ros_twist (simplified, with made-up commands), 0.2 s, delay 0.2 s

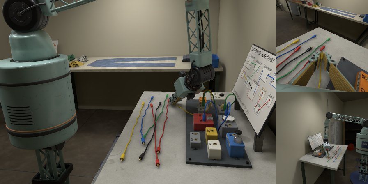R 419 -569 16, 66 39 -64, 51 -86 0, 12. Base. Camera -886 -612 501, 93 18 -31, 17 -98 -5

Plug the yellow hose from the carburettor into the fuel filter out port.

twist: {linear: {x: 0.002, y: 0.000, z: 0.144}, angular: {x: -0.04, y: 0.27, z: 0.05}}
gripper: {position: 0.000}
cmd_vel: {linear: {x: 0.000, y: 0.000}, angular: {z: 0.00}}
